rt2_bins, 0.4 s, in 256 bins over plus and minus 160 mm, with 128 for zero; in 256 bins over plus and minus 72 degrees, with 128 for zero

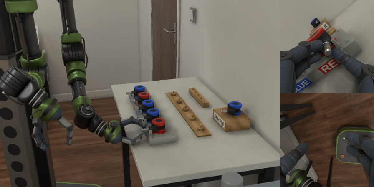R 248 -451 973, 14 1 -99, -99 -9 -14, 62, tips 0 -40 146, 12 39 147, -12 39 146. L 493 -197 888, 96 27 -3, 17 -69 -71, 15, tips 0 16 145, 12 -15 146, -12 -17 147. Base. Camera 649 -1299 1510, -13 91 -39, 99 13 -3

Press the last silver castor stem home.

0 128 128 128 128 128 128 129 128 128 128 128 128 128 128 128 128 112 127 135 128 128 128 222 128 128 128 128 128 128 128 128 128 128 128 128
